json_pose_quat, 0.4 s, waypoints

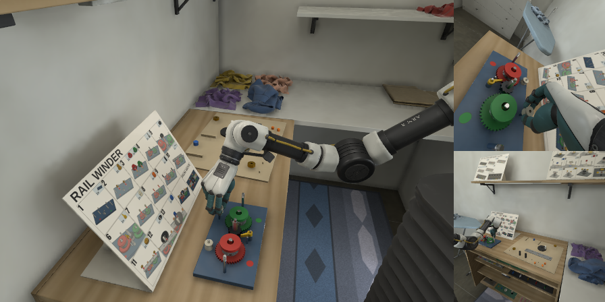R 609 -241 60, 5 -1 -100, 61 80 3, 13, tips 15 34 124, 23 61 125, 6 63 125, -10 43 56, -22 42 51. Base. Camera 644 361 642, -7 -84 -54, -100 8 0
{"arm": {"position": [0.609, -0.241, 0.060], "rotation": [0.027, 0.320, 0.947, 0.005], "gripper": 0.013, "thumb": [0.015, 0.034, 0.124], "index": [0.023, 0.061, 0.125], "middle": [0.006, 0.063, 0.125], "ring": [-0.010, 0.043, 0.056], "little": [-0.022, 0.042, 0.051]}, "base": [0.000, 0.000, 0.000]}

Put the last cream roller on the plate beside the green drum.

{"arm": {"position": [0.610, -0.241, 0.056], "rotation": [0.018, 0.320, 0.947, -0.004], "gripper": 0.000, "thumb": [0.014, 0.044, 0.121], "index": [0.023, 0.056, 0.124], "middle": [0.006, 0.057, 0.122], "ring": [-0.010, 0.042, 0.056]}}
